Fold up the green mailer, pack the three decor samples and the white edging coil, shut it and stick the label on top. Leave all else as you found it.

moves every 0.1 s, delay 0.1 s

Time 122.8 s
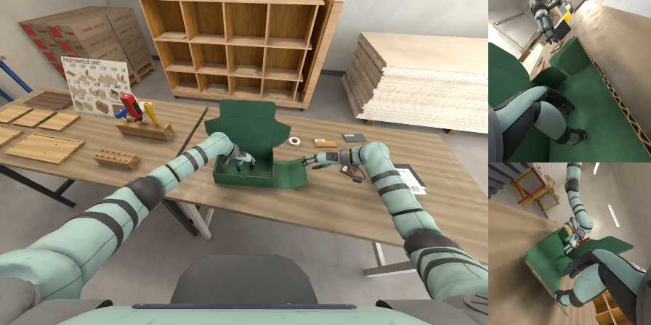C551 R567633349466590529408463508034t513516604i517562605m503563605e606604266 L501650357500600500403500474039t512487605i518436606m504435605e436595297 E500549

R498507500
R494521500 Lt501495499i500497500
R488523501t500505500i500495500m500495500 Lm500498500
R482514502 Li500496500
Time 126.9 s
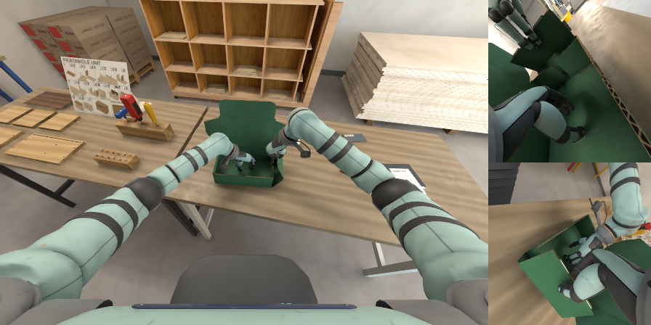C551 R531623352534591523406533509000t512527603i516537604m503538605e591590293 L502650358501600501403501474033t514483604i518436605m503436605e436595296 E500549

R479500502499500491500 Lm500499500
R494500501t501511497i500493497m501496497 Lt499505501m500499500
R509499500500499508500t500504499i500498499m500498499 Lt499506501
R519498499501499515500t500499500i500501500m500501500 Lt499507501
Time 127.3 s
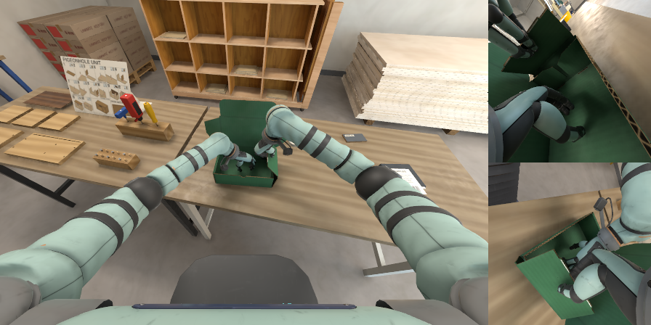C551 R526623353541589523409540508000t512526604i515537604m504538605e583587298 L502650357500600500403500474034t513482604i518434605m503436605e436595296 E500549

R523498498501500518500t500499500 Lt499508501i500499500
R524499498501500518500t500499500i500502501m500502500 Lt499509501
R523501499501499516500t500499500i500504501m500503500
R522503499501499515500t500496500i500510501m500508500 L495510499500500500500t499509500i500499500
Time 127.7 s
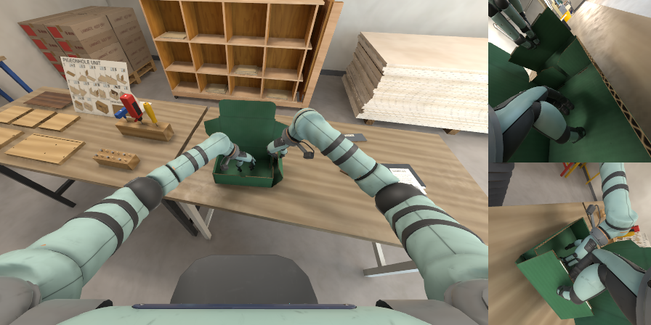C551 R534622352517595525402515508003t512524604i516538604m504540605e595592288 L502650357500600500403500475035t513483604i518435605m503436605e435595296 E500549

R522503498501500515500t501489500i500516501m500514500
R522502498501500515500t501496500i501510500m500508500 Lt499510501m500499501
R524494498500500516500t501495500i501511500m500510500e513509478 Lt499510501i500500501m500498501
R527486497499500519500t500494500i501512500m500511500e513506480 L495509499
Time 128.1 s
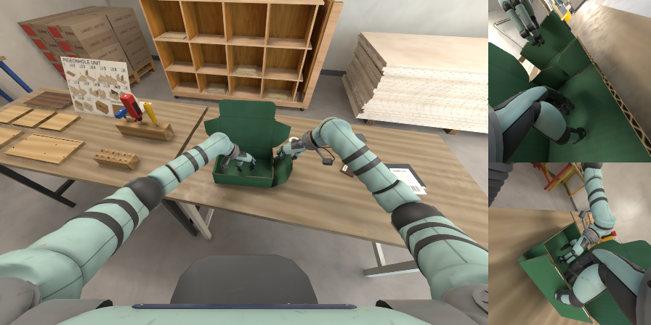C551 R543623351497597526400495508021t513517604i516550605m504551605e600596280 L502650357500600500403500474036t513484604i518435605m503436605e435595296 E500549

R534488497498500522500t500488500i501516500m500515500e514506479 Lt499511501
R542496496499499524500t500484501i501518501m500517501e511508478
R547505496501499525500t500489500m500513500e506510479 Lt498511501
R546511496502500524500t500495500m500508500e501509485 Lt498512500i499499500
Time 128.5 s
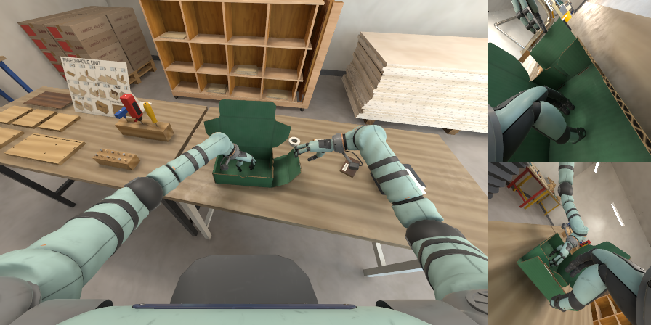C551 R559620349464590524408461508052t513504605i517568605m504568605e606599271 L502650357501600500403501474036t513484604i518436606m503436605e435595296 E500549

R528509497501501515500t500501500i500503500
Rt500503500 Lm501498501
Rt500504500
Li499498500
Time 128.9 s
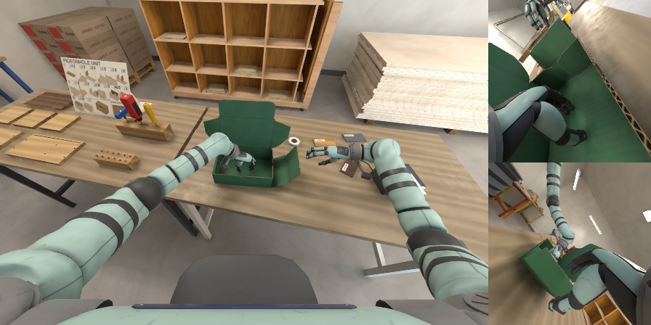C551 R568622348448582526417445508057t513504605i518573606m504573605e606602267 L501650357501600500403501474041t512489604i518436605m504435605e435595296 E500549

Lt500505500i499500500m500499500
Lt501493500i500505500m500503500
R499500501 Lt502484498i500509499m500505499
R498500501 Lt502476496i500514497m500508498
Lt502475495i500515497
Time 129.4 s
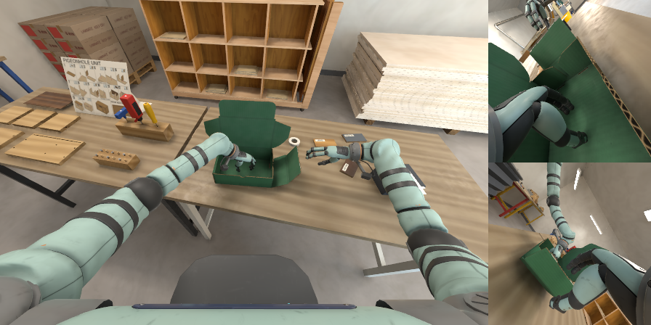C551 R568623349449582526417445508055t513505604i518573606m504573605e606602267 L501650357501600500403501474039t512488604i518435605m504437605e435595296 E500549

L496509498t502483497i500511498m500503500
Lt501492499i500499501m500499501
Lt500509502i500487502m500493502
Lt500511502i500488502m500492502
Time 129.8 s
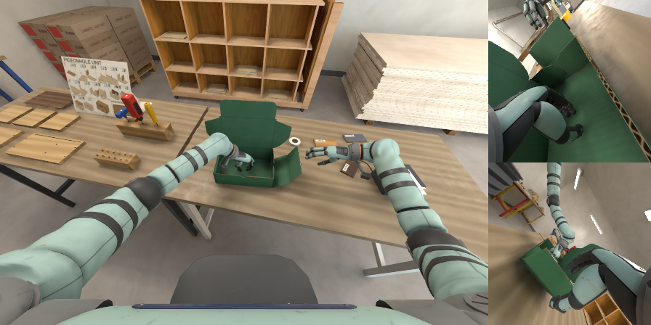C551 R568623349449582526417445508055t513505604i518573606m504573605e607602267 L501650357499600500403499474021t513478603i518447603m504442604e436595297 E500549

Lt500512502i500486502m500491502
R500501500 Lt500511502i500488502m499492502
R498512500500499503500 Lt500510502i500488502m499493502
R496523500501499506500 Lt501510502m499494502
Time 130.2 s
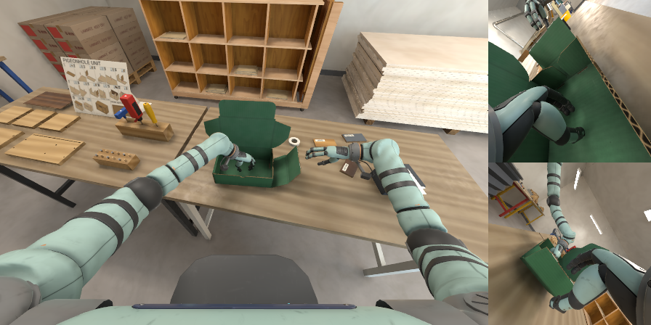C551 R568624349448581526417445507055t513505604i518573606m504573605e605603267 L501650357500600500403500474033t512483604i517439605m503436605e435595296 E500549

R494526500501500507500 Li501489501
R492524501500501506500 Lt501511501
R484514502500501504500 Lt501512501m500496501
R475504502500500502500 Lt501512500
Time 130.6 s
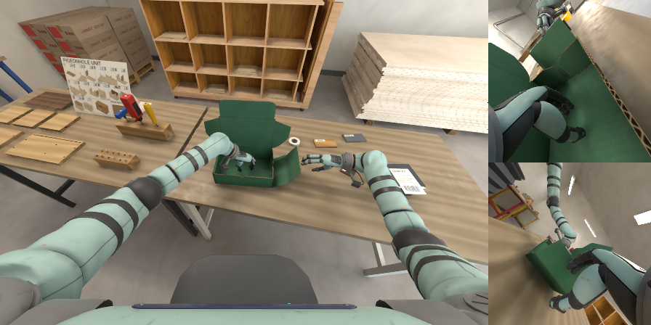C551 R566634349440576526423437507055t513505604i518573606m504573605e600606268 L502650357500600500403500474038t512484605i518432606m503434606e435595297 E500549

R469498502 Li500498500
R467496503 Lt501512500i500500499m501497501
R466495503 Li500501500
R466495503 Lt502512500i500503500
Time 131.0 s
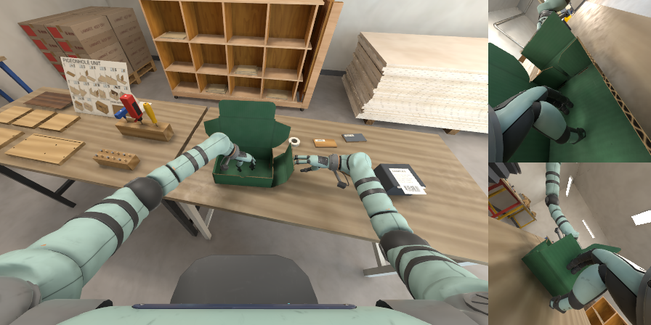C551 R552634350439575526424436507055t513505604i518573606m504573605e594611268 L502650357500600500403500474040t512485605i518430605m503434605e435595296 E500549

R468496504 Li500505500
R469497504 Lt501513500i500505500m500497501
R470497504500500497500 Lt501510500i499506500
R470495504500500493500i500500499 Li499507500m500498501
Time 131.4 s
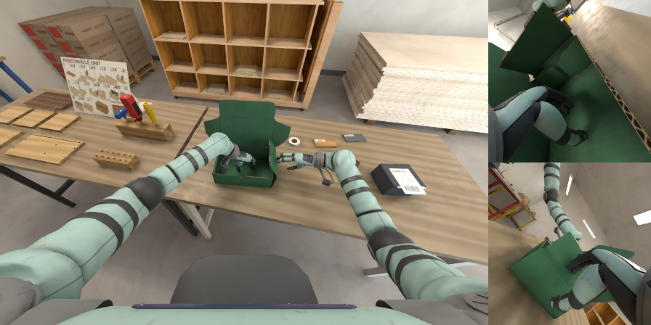C551 R539633351439575526424436507055t513505604i518573606m504573605e589612269 L502650357500600500403501474044t513489604i518431606m503434605e435595296 E500549

R472495503499500488500 Lt500504500
R474498502498500484500t500503500i501498500m500497500 Lt500500501i500507499
R483501502499500482500t500505500i500494500m500495500 Lt499497501
R491502501500501482500t500505500m500495500 Lt499495501
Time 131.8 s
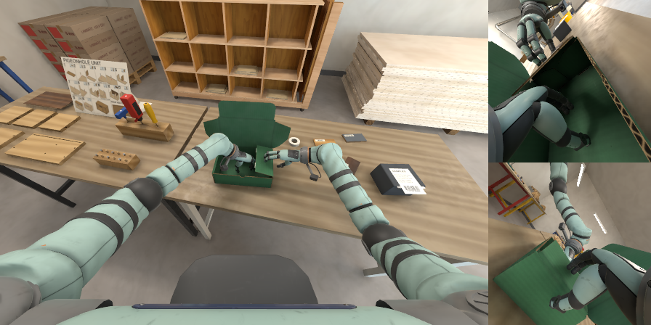C551 R527632352455586525412452508053t513507604i518572605m504572605e588610275 L502650357501600500403501474048t514495605i517436605m504435605e436595297 E500549

R496503500499501483500t500501500i500499500m500499500 Lt499494500i500501500
R498504501499500484500t500507500i500494500m500498500 Lt499493500i500497501m500499501
R499505501500500485500t501518497i500488499m500494499 Lt498491500m500500501
R499504500501500486500t502530493i500479497m500490498 Lt498490499
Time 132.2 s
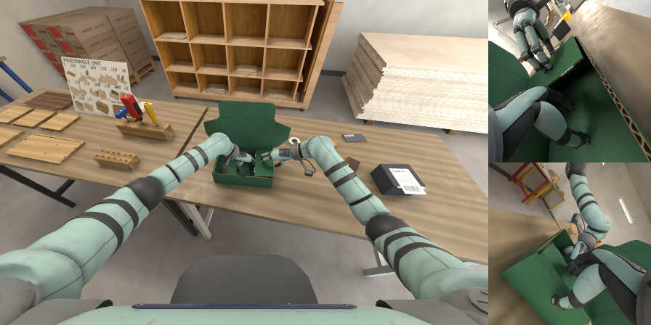C551 R527634353476594525404473509046t513510605i518569605m504569605e589607278 L502650357500600500403500474045t514494605i517438605m504433605e436595297 E500549

R500504500501500487500t502529491i500480495m500489497 Lt498489499i500497500m500501501
R500503500501500489500i500483495m500491498 Lt498488499i500496500m500502501
R499504500501500492500t503524491i499486496m500491499 Lt498488499m500503501
R498504500501500495500t503523491i499488497m500492499 Lt498488499i500496501
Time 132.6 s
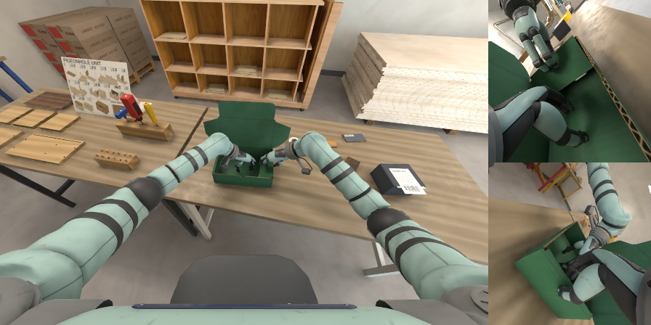C551 R528636353497596527401494509014t513527602i518552602m504556602e590604281 L501650357500600500403500474042t513490605i517437605m504434605e435595297 E500549

R497505500502500497500t503520492 Lt499489499
R498508500502500498500t503515495i500491497m500498500
R499511500502500500500t503510497i500494499m500501501 Li501497500m500503501
R499513500502500500500t502505499i500497500m500503502
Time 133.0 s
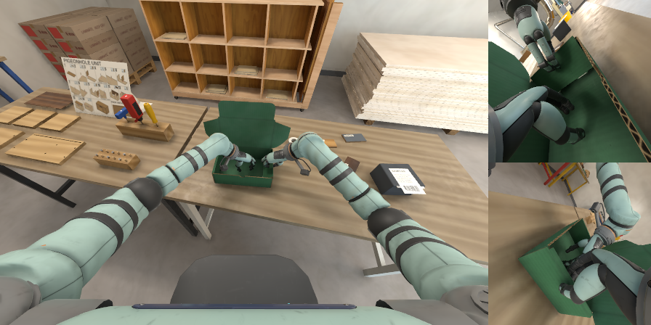C551 R529637353501595530400498509009t512529602i517551603m504551602e590604281 L501650358501600501403501474036t511483604i517435606m503433605e435595297 E500549

R500516501502500500500t502502500i500500501m500504502 Lt501497500m500504501
R500517501503500501500t502500501i501500501 Lt501498500
R502517500504500501500t501499501i501500500m500502501 Lt501500500m500505500
R504518498504500500500t501499501i501499500 Lt501501500i500502500
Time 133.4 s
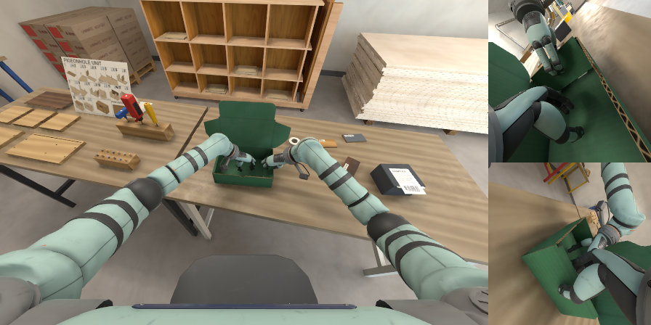C551 R529641353500594534401496509017t512526603i517556605m504555604e590607278 L502650358501600501403501474035t511481604i518433605m503434606e436595297 E500549

R505518498504500500500t500498500m500501500
R505517498504500500500 Lt502502501m500505500
R504514499t500497501i500497500m500498500 Lt502503501i499503500m500505500
R502512500501500500500t500501501i500499500m500500501 Lt502504501m500506500
